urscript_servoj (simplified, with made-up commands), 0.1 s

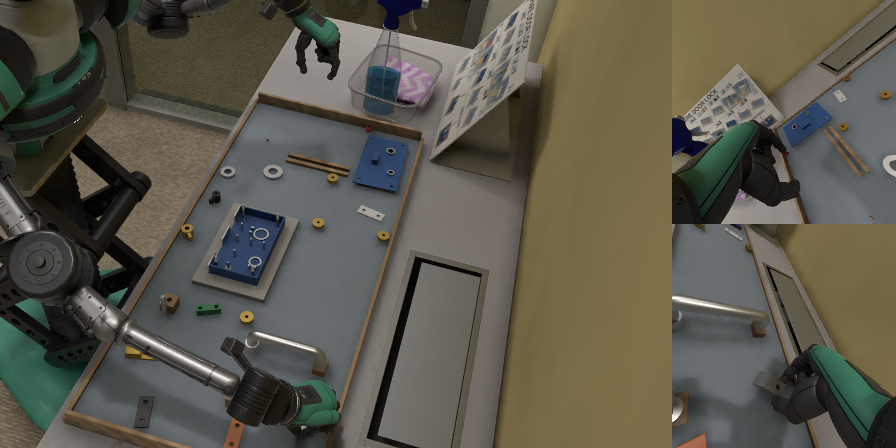R joints 67 34 -55 34 96 -60 -66, 650 -333 782, 0 -1 -100, 66 75 0, 8, tips 15 29 124, 15 61 125, 6 44 64, -10 41 57, -22 41 52. L joints 5 45 21 125 48 -90 11, 442 377 949, 0 0 -100, -100 0 0, 28, tips 15 -17 124, 15 -76 125, 6 -43 74, -9 -40 66, -21 -39 59. Torso joints 247. Base. Camera 766 -883 1838, -13 68 -72, 96 27 8
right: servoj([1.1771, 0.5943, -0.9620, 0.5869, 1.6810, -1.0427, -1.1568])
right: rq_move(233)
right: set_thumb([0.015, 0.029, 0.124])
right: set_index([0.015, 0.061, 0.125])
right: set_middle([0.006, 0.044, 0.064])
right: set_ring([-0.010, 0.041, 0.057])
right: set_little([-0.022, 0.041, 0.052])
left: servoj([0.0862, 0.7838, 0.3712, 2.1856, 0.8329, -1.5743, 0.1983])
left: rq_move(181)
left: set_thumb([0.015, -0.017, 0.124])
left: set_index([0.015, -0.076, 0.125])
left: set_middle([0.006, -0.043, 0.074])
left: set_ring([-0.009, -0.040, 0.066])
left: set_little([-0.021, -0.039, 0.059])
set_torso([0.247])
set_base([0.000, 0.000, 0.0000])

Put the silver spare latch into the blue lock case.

right: servoj([1.1747, 0.6311, -0.9641, 0.6622, 1.6691, -1.0515, -1.1048])
right: rq_move(255)
right: set_thumb([0.018, 0.053, 0.115])
right: set_index([0.020, 0.037, 0.115])
right: set_middle([0.006, 0.045, 0.063])
right: set_ring([-0.011, 0.042, 0.056])
right: set_little([-0.021, 0.041, 0.051])
left: servoj([0.0848, 0.7833, 0.3728, 2.1869, 0.8331, -1.5745, 0.1981])
left: set_thumb([0.016, -0.017, 0.124])
left: set_middle([0.006, -0.043, 0.075])
left: set_little([-0.021, -0.039, 0.060])
set_base([0.000, 0.000, 0.0001])
